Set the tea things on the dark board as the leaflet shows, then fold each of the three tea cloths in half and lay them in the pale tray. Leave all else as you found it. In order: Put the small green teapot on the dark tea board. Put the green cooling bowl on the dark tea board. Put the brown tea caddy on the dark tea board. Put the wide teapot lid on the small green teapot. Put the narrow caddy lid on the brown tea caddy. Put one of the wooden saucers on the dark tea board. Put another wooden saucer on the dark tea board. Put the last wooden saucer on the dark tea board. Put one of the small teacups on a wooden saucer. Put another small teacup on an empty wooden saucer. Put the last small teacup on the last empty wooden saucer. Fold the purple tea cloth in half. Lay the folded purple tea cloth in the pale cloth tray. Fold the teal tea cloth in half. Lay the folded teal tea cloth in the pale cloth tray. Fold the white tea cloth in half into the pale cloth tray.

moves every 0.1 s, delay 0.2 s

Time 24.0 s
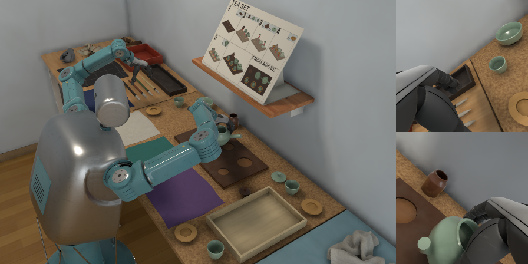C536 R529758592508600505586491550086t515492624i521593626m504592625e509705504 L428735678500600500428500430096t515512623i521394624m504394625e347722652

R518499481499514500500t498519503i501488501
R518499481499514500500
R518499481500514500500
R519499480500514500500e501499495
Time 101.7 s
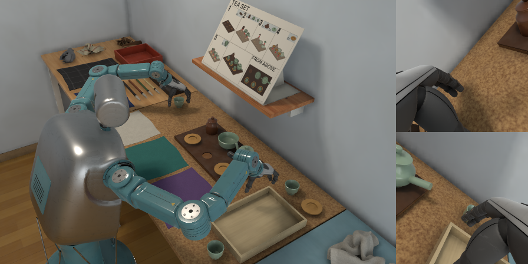C536 R564756510496599510588499547096t515489623i522605625m504605625e501723436 L476759665500600500409500458086t516504624i521403625m504402625e382721656

R530501485503516500500 L499501527501493500500t500499500m500501500
R530501485503516500500e505495508 L499501523501494500500m500501500
R530501485503516500500t500499500i500501500m500501500 L499501519500495500500
R530500485502516500500 L499501515500496500500
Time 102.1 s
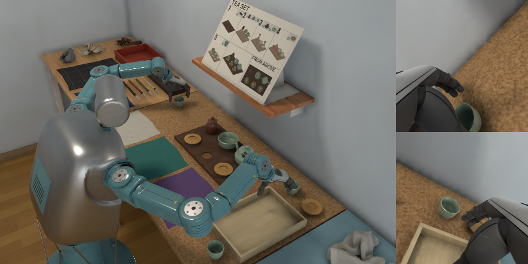C536 R577757504498599515597498525096t515489623i522605625m504605625e503722438 L475759678500600500414499448085t515503624i521403625m504403625e383722656

R530503486502516500500 L500501511
R531503487503515500500 L500501507501498500500
R531504489503514500500 L500500504
R530506493503513499500
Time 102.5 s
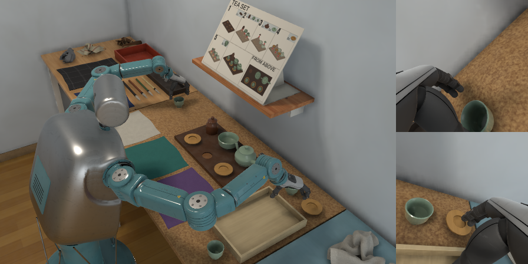C536 R588757498501598518600498505096t515488623i522604625m504606625e506721443 L475760683500600499417499445084t515503624i521403625m504403625e384722656

R529508498502511499500
R527509501502508499500
R524509503502507499500
R521509504502506499500
